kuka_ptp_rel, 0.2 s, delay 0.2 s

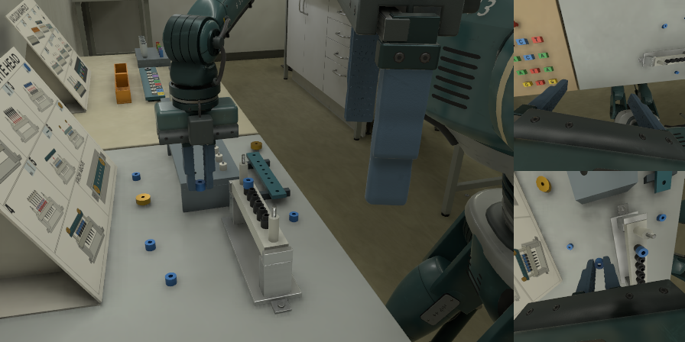R joints 110 7 -116 87 -68 69 -39, 456 11 120, 1 0 -100, -94 -34 -1, 15. L joints 19 119 11 121 131 -100 33, 273 352 341, 0 0 -100, 0 -100 0, 110. Torso joints 408. Base. Camera 325 633 458, 7 -89 -46, -100 -7 0

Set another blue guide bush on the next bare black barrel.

R: PTP_REL {A1 2.00, A2 1.19, A3 0.13, A4 6.96, A5 -0.62, A6 -1.80, A7 5.10}
R: GRIP(0.0)
L: PTP_REL {A1 -0.11, A2 0.09, A3 0.10, A4 -0.15, A5 0.07, A6 -0.04, A7 -0.09}
